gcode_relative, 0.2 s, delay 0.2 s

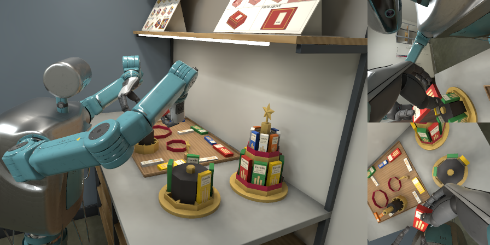R 505 -38 296, -52 79 -32, 34 -15 -93, 11, tips 15 32 124, 22 58 125, 4 59 125. L 399 27 275, 51 -29 -81, 49 87 0, 48, tips 15 -15 125, 21 -77 126, 5 -77 125. Base. Camera 527 -943 568, 5 95 -32, 100 -4 3

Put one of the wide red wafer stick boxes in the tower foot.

T1 G91 G1 X1.3 Y-13.6 Z-9.7 A-0.3 B-7.5 C3.1 S0.0
T2 G91 G1 X10.1 Y10.1 Z-16.7 A-0.4 B4.1 C4.7 S61.4
T2 M100 (index) 0.0 0.1 -0.9
